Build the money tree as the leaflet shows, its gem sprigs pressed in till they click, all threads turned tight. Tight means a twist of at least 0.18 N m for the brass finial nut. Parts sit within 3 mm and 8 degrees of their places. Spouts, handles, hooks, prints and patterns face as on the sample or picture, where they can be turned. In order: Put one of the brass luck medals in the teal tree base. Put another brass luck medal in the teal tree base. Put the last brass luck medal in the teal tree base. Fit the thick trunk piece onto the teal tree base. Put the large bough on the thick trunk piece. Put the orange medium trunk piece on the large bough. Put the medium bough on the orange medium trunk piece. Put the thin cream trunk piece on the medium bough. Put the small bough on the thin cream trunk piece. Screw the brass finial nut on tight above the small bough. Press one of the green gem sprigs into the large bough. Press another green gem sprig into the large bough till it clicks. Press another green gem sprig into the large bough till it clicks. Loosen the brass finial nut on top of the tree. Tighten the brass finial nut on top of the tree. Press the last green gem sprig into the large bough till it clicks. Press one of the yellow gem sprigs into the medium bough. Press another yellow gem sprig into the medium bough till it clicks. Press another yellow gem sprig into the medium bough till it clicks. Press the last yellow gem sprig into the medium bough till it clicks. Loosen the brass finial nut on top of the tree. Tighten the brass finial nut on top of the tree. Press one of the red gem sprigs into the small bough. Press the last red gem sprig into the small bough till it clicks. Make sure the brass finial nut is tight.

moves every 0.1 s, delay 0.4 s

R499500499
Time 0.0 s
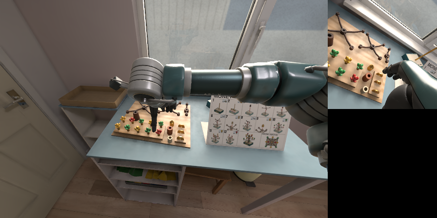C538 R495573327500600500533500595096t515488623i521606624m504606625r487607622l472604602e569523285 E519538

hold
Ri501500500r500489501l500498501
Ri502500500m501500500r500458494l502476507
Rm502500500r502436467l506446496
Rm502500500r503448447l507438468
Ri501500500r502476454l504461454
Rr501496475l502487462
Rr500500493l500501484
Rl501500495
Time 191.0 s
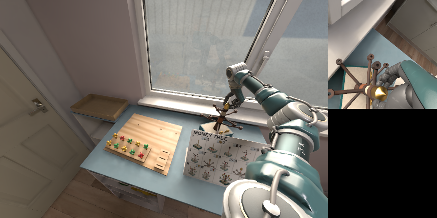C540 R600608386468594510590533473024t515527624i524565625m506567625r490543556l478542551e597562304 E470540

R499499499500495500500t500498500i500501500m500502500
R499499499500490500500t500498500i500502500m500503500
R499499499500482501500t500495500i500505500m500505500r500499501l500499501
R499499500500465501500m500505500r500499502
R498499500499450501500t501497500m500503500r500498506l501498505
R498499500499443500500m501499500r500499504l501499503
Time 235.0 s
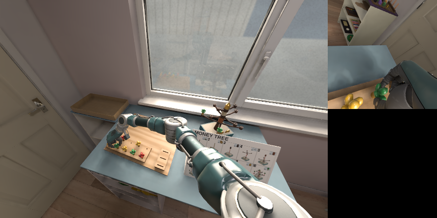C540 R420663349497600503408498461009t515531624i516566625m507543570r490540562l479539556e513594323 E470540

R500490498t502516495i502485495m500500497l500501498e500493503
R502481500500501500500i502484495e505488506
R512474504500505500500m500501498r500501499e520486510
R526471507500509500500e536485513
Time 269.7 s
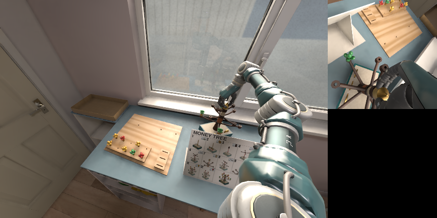C540 R600607386532595499405532499019t511531623i523561624m508570625r490543556l478542551e591561312 E470540

Rt495513496i499496499m500493498r500500501
Rt499505499i500498500m500497500r500500499
R499502502t501500500i501500500m501500500l500500499
Rt501500500i500501500m500501500
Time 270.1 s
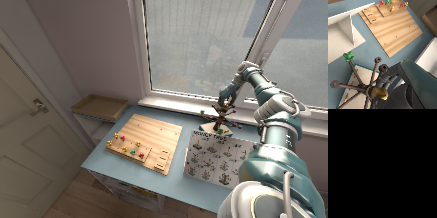C540 R599607386532595499405532499018t517531623i524561624m507568625r490543556l478542551e590560313 E470540

R499501501t500499500i500502500m500502500
R499498500t499499500i499502500m500502500
R499495499t498494500i499505500m500506500r500500501l501500501
R499490497501503500500t497487500i499511500m500509500r500499502l501499504
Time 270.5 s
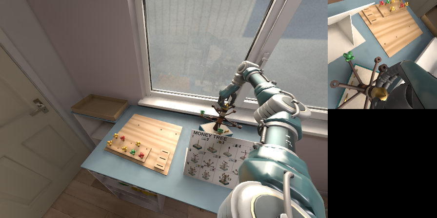C540 R599607386532595499405532499021t518529623i525563624m507569625r490542556l478542551e590560312 E470540

R499484496501505500500t497488501i499513500m499506500r500498506l501498505
R502476495502510501500t498493501i500508501r500499504l501497504
R504471494503515502500i500502501l501498503
R510473492503518503500r500500502l501499503
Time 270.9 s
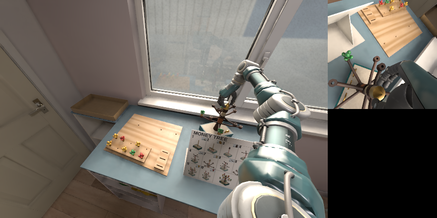C540 R599606386532595499405532499030t517525624i524568625m507573625r490542556l478542551e589560311 E470540

R515479490503518503500l500500502
R520491489503517503500r500500502l500500502
R522502487503517503500r500500502
R521509487503517503500r500500502l500500501
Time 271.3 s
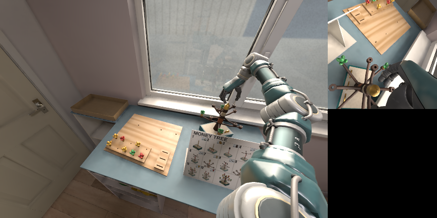C540 R600597385530595497406530513047t515516624i524578625m506578625r490541561l479539556e593558308 E470540

R520512488504517503500r500500502
R518514489504517502500r500500502
R517516489503518502500e514504480
R516517490503518503500e511505481
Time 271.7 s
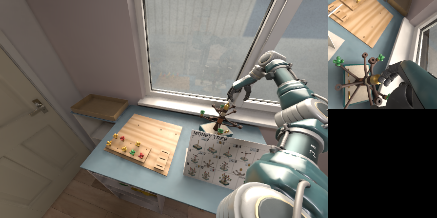C540 R609594381523597493412524542046t515516625i524577626m506578625r490541564l479539559e599558301 E470540

R516517490504517503500
R515517490504517503500
R514518490504517503500
R513520492504517503500
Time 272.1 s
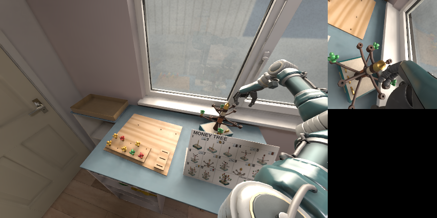C540 R617600377518598492426518565046t515516625i524577626m506578625r490541566l478539559e606557291 E470540

R512521492503517503500
R511522493503517503500
R509523493503517502500
R508525494504517502500
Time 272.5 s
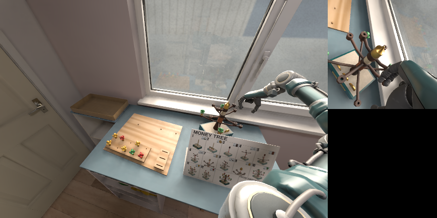C540 R623606374511599493442512580046t515516625i524577626m506578625r490541566l478539559e611557281 E470540

R507526495504517503500
R505527495503517503500e503511493
R503528496503517502500
R501527498503514502500
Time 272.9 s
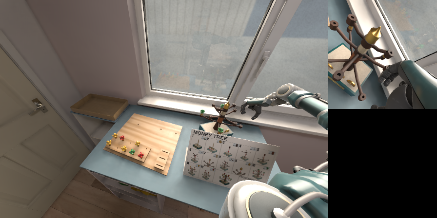C540 R628618371505600496467506594046t515516625i524577626m506578625r490541566l478539559e613556274 E470540

R500523497502510501500
R499512498
R499503499500502500500
R498499499
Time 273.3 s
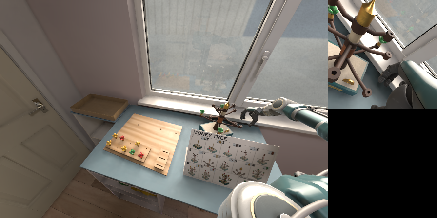C540 R631631371500600500492500600046t515516625i524577626m506578625r490541566l478539559e614558270 E470540

hold
R499499498
R502502497
R504507495
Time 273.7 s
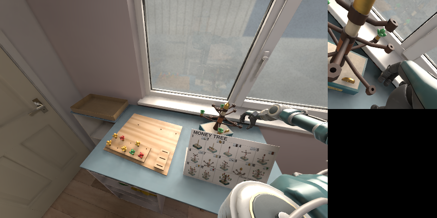C540 R631636370498600501499499600046t515516625i524577626m506578625r490541566l478539559e614558271 E470540

R503513495
R500516497
R497510496
R495502495
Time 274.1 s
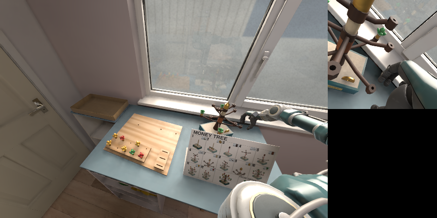C540 R632637370498600501499499600046t515516625i524577626m506578625r490541566l478539559e614558271 E470540

R495499492
R495499493
R496499494
R497499496
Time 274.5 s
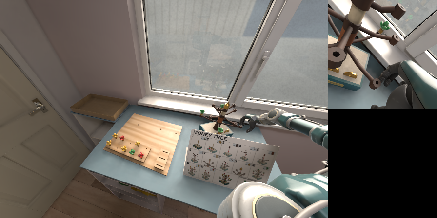C540 R633642368498600501499499600046t515516625i524577626m506578625r490541566l478539559e614560271 E470540

hold
hold
hold
hold
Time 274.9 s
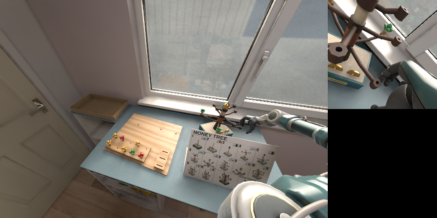C540 R631642366498600501499499600046t515516625i524577626m506578625r490541566l478539559e615559269 E470540

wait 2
R497498499
hold
R498499499
hold
R498499498
R497499496
R496499494
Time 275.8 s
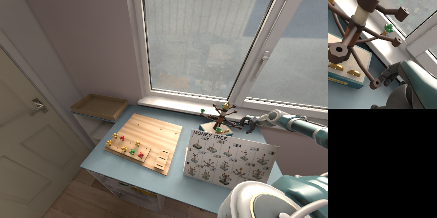C540 R631642366498600501499499600046t515516625i524577626m506578625r490541566l478539559e615559269 E470540

R495499494
R496498495
R497499496
hold
R498499498
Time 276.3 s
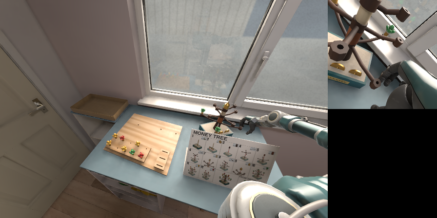C540 R631642365498600501499499600046t515516625i524577626m506578625r490541566l478539559e615558268 E470540

hold
hold
R497499497
R496499495
R496499494
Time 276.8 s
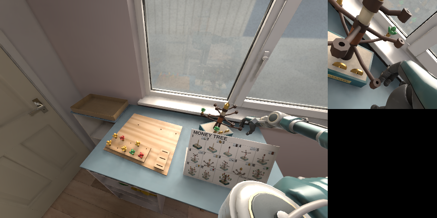C540 R630642364498600501499499600046t515516625i524577626m506578625r490541566l478539559e615558267 E470540

R496499495
R497499496
R497499497
hold
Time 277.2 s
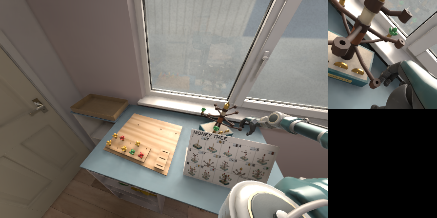C540 R629642363498600501499499600046t515516625i524577626m506578625r490541566l478539559e615557266 E470540

Ri500498499
hold
hold
R497499496
R495499494i500497500
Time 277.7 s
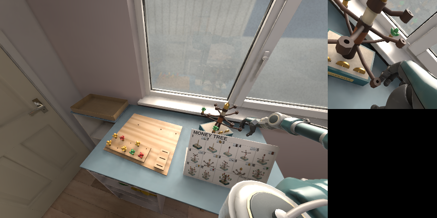C540 R629642362498600501499499600047t515516625i524578625m506578625r490541566l478539559e615556265 E470540

R495499494
R495499494
R495499495500499500500i501493500
R495499495
R496498496i501491500
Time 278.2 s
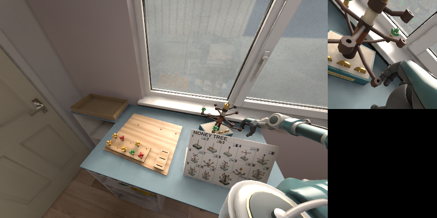C540 R628642361498600501500499600048t515516625i523580625m506578625r490541566l478539559e615556263 E470540

R497495497i501490499
R497488498i501490499
R497482498
R497481497i500492499
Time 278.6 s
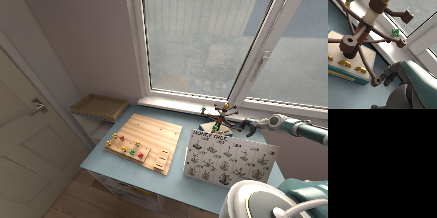C540 R627642359499600502500498600048t515516625i523581626m506578625r490541566l478539559e615555262 E470540

R498484498i500501500
R499491500i499505501
Ri500506501
hold
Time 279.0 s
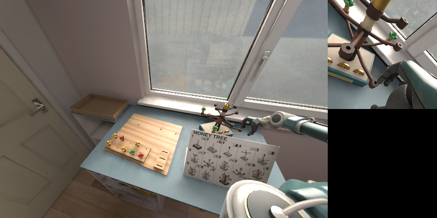C540 R627637359499600501499499600044t515516625i524572625m506578625r490541566l478539559e616554261 E470540

Ri500502500
R497499500
R493498506
R488498514
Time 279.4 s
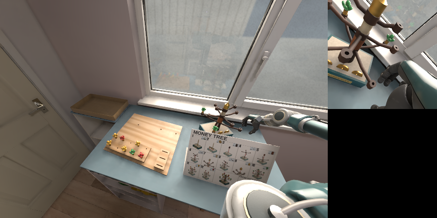C540 R628634359498600501499499600046t515516625i524576626m506578625r490541566l478539559e616553260 E470540

R484506520
R483516521
R488520513
R495519504
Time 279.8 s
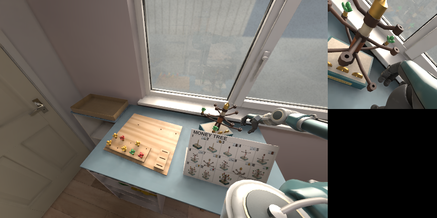C540 R627633361498600501499499600046t515516625i524577626m506578625r490541566l478539559e616552261 E470540

R500511501
R502503502
R502499504
R502498503
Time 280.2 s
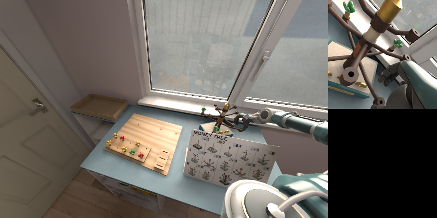C540 R621639368498600501499499600046t515516625i524577626m506578625r490541566l478539559e614554269 E470540

R501499502
R500499501
hold
hold
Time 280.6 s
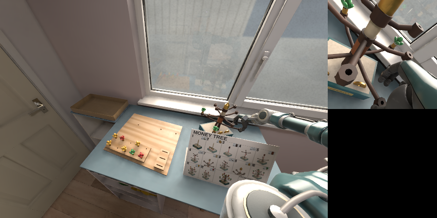C540 R622642370498600501499499600046t515516625i524577626m506578625r490541566l478539559e614556273 E470540

hold
R500499501
R501499504
R501499503
R499498501
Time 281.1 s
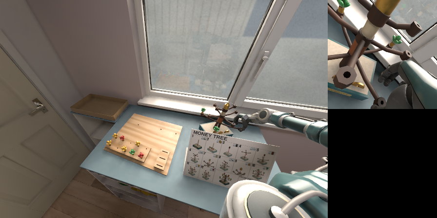C540 R623642371498600501499499600046t515516625i524577626m506578625r490541566l478539559e613557273 E470540

R499497499
R499495499
R499488498
R498482498
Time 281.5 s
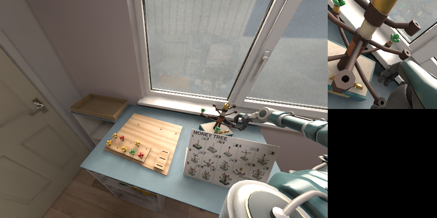C540 R624642372498600501499499600046t515516625i524577626m506578625r490541566l478539559e613557275 E470540

R498481498
R498484499
R499491499
R498497499
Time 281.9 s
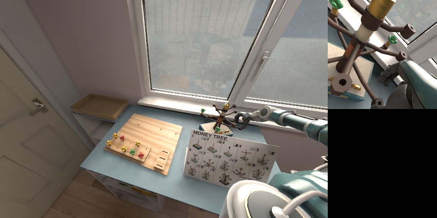C540 R624639372498600501499499600046t515516625i524577626m506578625r490541566l478539559e613557274 E470540

hold
hold
R498491499
R498481501
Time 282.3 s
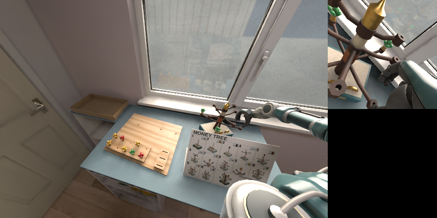C540 R624634372498600501499499600046t515516625i524577626m506578625r490541566l478539559e614555272 E470540

R498470505
R497463512
R497465523
R497475532
R497496532
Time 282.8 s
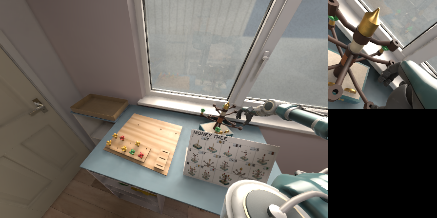C540 R624630373499600501499499600046t515516625i524577626m506578625r490541566l478539559e614555271 E470540

R497514525
R498520513
R499518501
R499510495
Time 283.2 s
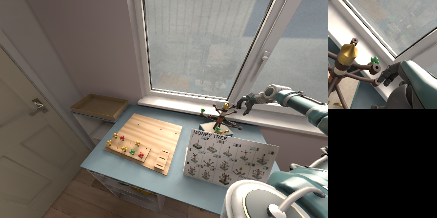C540 R624616383498600501499499600046t515516625i524577626m506578625r490541566l478539559e612555278 E470540

R499502495
R499499496
R499499497
hold
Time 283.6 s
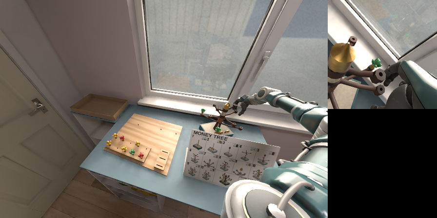C540 R623624389498600501499499600046t515516625i524577626m506578625r490541566l478539559e609558285 E470540

hold
hold
hold
R499499497
hold
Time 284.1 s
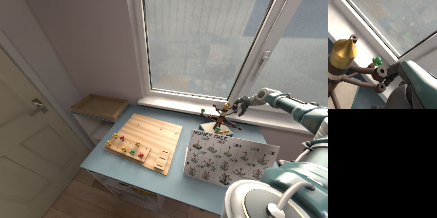C540 R623625389498600501499499600046t515516625i524577626m506578625r490541566l478539559e609558285 E470540

hold
hold
R499499497
hold
R499499497
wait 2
R498497498
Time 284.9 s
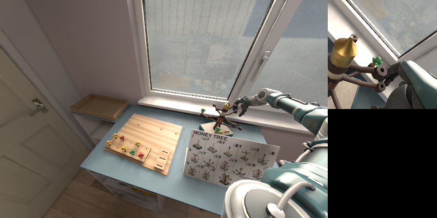C540 R624625388498600501499499600046t515516625i524577626m506578625r490541566l478539559e609557284 E470540

R498495498
R499488498
R499482498
R498481498
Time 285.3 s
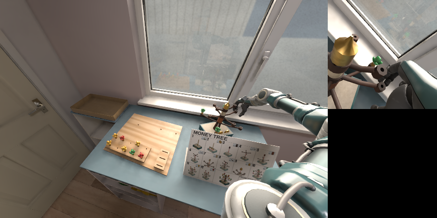C540 R624625388498600501499499600046t515516625i524577626m506578625r490541566l478539559e609557284 E470540

R498484498
R499491499
hold
R498499499
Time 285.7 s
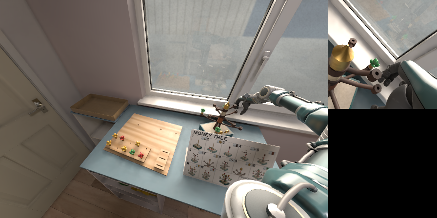C540 R624619388499600501499499600046t515516625i524577626m506578625r490541566l478539559e610557283 E470540

hold
R498497498
R494489500
R488481502
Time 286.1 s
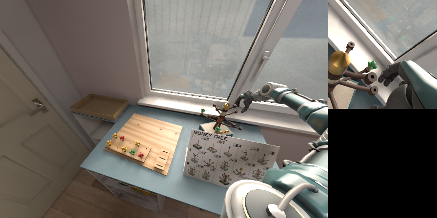C540 R624616388498600501499499600046t515516625i524577626m506578625r490541566l478539559e610556283 E470540

R479474505
R475474507
R483493504
R493512501
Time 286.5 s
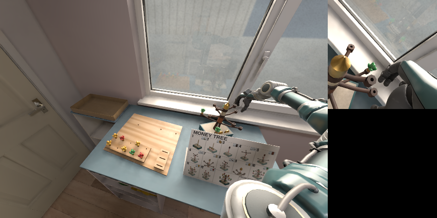C540 R622613389498600501499499600046t515516625i524577626m506578625r490541566l478539559e610556283 E470540

R499514501
R499505502
R497499502
hold
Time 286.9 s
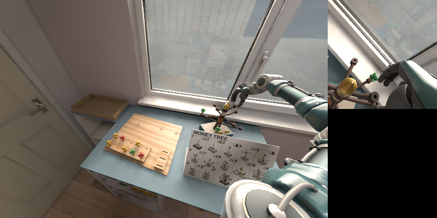C540 R615608391499600501499499600046t515516625i524577626m506578625r490541566l478539559e610556284 E470540

R498499499
hold
hold
hold
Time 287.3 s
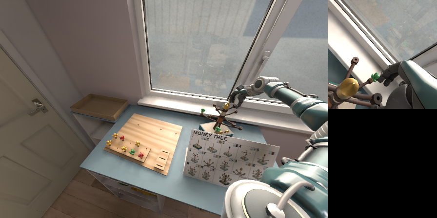C540 R614610392498600501499499600046t515516625i524577626m506578625r490541566l478539559e609557285 E470540

hold
R499499499
R499499500
hold
R498498499
R499497498
R499495498
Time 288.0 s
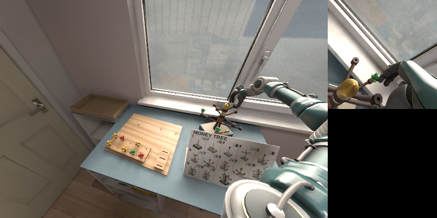C540 R615611393499600501499499600046t515516625i524577626m506578625r490541566l478539559e609557286 E470540

R499488498
R499482498
R499482498
R499485498
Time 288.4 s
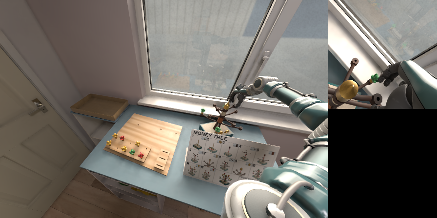C540 R614610393498600501499499600046t515516625i524577626m506578625r490541566l478539559e609557286 E470540

R499491498
hold
hold
R499491499500498500500t500501500i500499500m500499500
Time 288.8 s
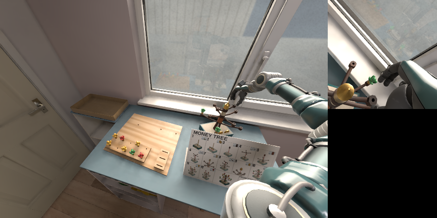C540 R614605393499600501499499600046t515516625i524577626m506578625r490541566l478539559e609556286 E470540

R498484499499495499500
R496483498498490498500
R495486498498485497500
R495488497497482497500
